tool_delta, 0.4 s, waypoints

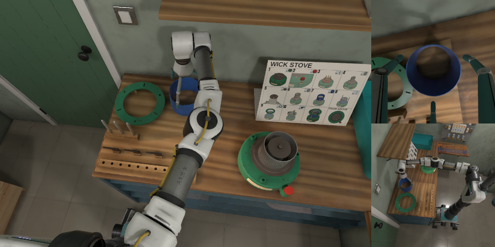R -40 910 634, 0 100 0, 64 0 -77, 175, tips 0 -97 199, 84 48 199, -84 48 199. Base. Camera 1893, -4 89 45, 100 4 0

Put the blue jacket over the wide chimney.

R502499536500500500500i500500500m500500500 B500500500
